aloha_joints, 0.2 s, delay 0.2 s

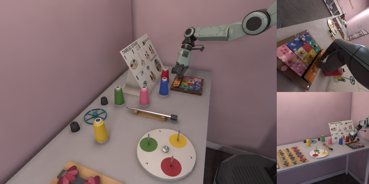R joints 46 44 34 37 -89 -134, 587 -350 882, 25 -7 -96, 20 98 -2, 2, tips 20 41 148, 21 71 150, 9 53 81, -13 50 72. Torso joints 770. Base. Camera 771 574 1363, 7 -83 -55, -100 -7 -3
[0.803, 0.765, 0.600, 0.646, -1.562, -2.334, 0.02, 0.020, 0.041, 0.148, 0.021, 0.071, 0.150, 0.009, 0.053, 0.081, -0.013, 0.050, 0.072, 0.770, 0.000, 0.000, 0.000]

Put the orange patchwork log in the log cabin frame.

[0.839, 0.626, 0.822, 0.714, -1.563, -2.431, 0.00, 0.020, 0.045, 0.147, 0.022, 0.068, 0.149, 0.009, 0.053, 0.081, -0.014, 0.050, 0.072, 0.770, 0.000, 0.000, 0.000]
